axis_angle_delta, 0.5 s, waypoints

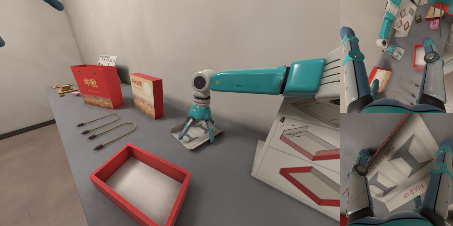R 531 -184 12, -3 -1 -100, -89 -45 3, 126, tips 0 -75 122, 96 0 109, 0 74 123, -96 0 109. L 419 165 403, -2 -84 -55, -99 -4 10, 126, tips 0 73 123, 95 0 110, 0 -73 123, -96 0 109. Base. Head -8 29. Camera 166 -12 318, 86 -12 -49, -14 -99 0

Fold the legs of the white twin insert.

right position: 0.2 0.2 0.1; rotation: -0.43 0.90 0.00 1.9; thumb: 0.0 0.9 0.1; index: 0.1 0.0 -0.1; middle: 0.0 -0.1 0.0; ring: 0.0 0.0 0.0
left thumb: 0.0 0.0 0.0; index: 0.2 0.0 -0.2; ring: -0.1 0.0 0.0
base: 0.0 0.0 0.0
